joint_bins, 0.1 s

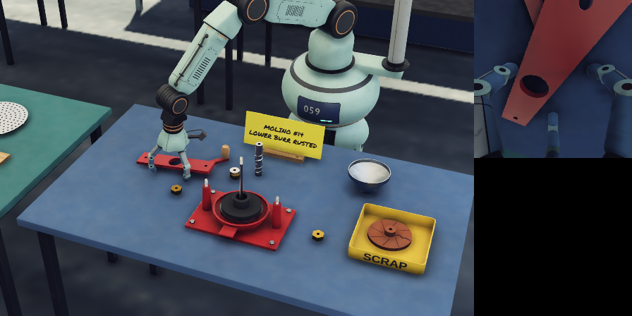R joints 32 59 75 -3 42 -29, 484 -344 802, -6 -7 -100, 100 0 -6, 107, tips 0 -63 147, 53 30 146, -53 31 147. Torso joints 308. Base. Camera 2041 475 2047, -77 -30 -57, -36 93 0

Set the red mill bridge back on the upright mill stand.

128 128 128 128 128 128 163 128 126 128 125 126 128 131 126 128 128 128 128 128
